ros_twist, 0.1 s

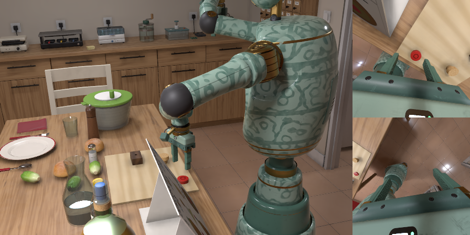R 400 -405 1223, 0 0 -100, 0 -100 0, 110. L 321 262 860, 0 0 -100, 86 -50 0, 66. Base. Camera -171 1391 1533, 38 -85 -37, -92 -40 -3

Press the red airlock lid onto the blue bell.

right_twist: {linear: {x: 0.000, y: 0.000, z: 0.000}, angular: {x: 0.00, y: 0.00, z: 0.00}}
right_gripper: {position: 0.110}
left_twist: {linear: {x: 0.019, y: -0.087, z: -0.133}, angular: {x: 0.00, y: 0.00, z: 0.00}}
left_gripper: {position: 0.066}
cmd_vel: {linear: {x: 0.000, y: 0.000}, angular: {z: 0.00}}
